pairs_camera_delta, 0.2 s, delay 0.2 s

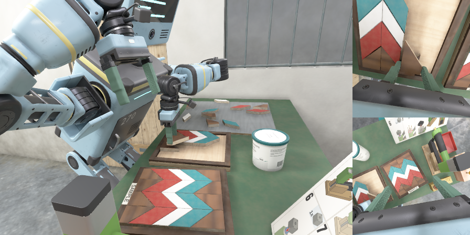R -78 -54 465, 33 93 14, -44 28 -85, 110. L -16 77 830, 6 93 37, -25 37 -89, 53. Base. Camera 444, -7 -93 -36

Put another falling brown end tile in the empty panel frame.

R: position x=+0 y=+0 z=+0 rotation rx=+0.0 ry=+0.0 rz=-0.1 | L: position x=-40 y=+23 z=-34 rotation rx=-0.4 ry=-0.7 rz=+0.1 grip=-3 | base forward=+0 left=+0 turn_left=+0.0
